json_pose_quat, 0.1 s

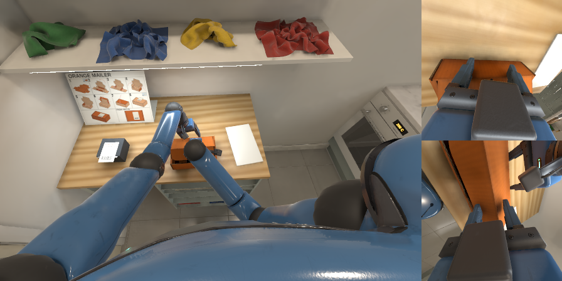R 487 -34 151, 49 -7 -87, 86 -12 50, 49. L 624 -18 65, -3 -26 -97, -13 -96 26, 76. Base. Camera 96 -14 854, 52 -11 -85, -21 -98 0
{"right": {"position": [0.487, -0.034, 0.151], "rotation": [0.193, 0.728, 0.636, 0.168], "gripper": 0.049}, "left": {"position": [0.624, -0.018, 0.065], "rotation": [0.130, 0.989, -0.065, -0.007], "gripper": 0.076}, "base": [0.000, 0.000, 0.000]}

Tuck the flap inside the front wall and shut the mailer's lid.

{"right": {"position": [0.499, -0.035, 0.147], "rotation": [0.194, 0.728, 0.636, 0.168]}, "left": {"position": [0.625, -0.018, 0.065], "rotation": [0.130, 0.989, -0.064, -0.008]}}
